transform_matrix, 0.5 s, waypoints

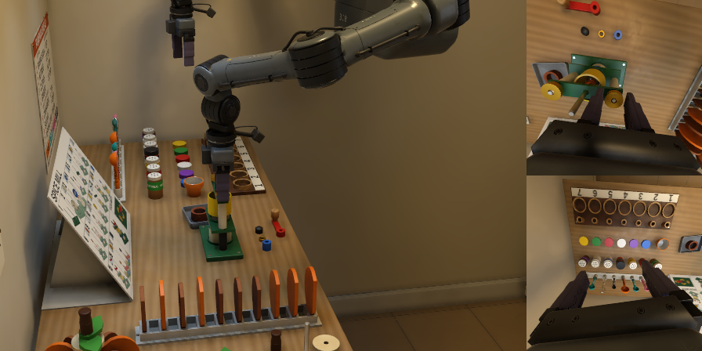R 361 -534 344, 0 0 -100, 0 100 0, 94. L 468 48 168, 0 0 -100, 28 96 0, 38. Base. Camera 1014 1463 868, -38 -83 -40, -91 41 1
right matrix: -1.000 0.000 0.000 0.361 0.000 1.000 0.000 -0.534 0.000 0.000 -1.000 0.344; gripper: 0.094
left matrix: -0.959 0.282 -0.001 0.468 0.282 0.959 -0.002 0.048 0.001 -0.002 -1.000 0.168; gripper: 0.038
base: 0.000 0.000 0.000

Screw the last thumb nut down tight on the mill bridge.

left matrix: -0.971 0.240 0.000 0.467 0.240 0.971 -0.002 0.048 0.000 -0.002 -1.000 0.168; gripper: 0.000
